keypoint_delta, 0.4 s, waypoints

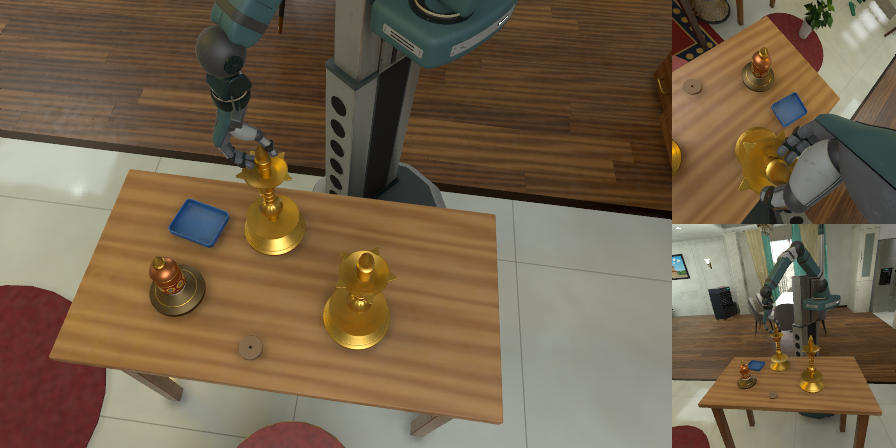R -131 739 569, 60 80 -5, -80 60 7, 44, tips 15 17 124, 22 77 126, 4 76 126. Base. Camera 1033, 2 87 49, 100 -2 0

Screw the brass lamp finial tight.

R528500436433499666468499579t499500500i500500500m500500500 B500500500
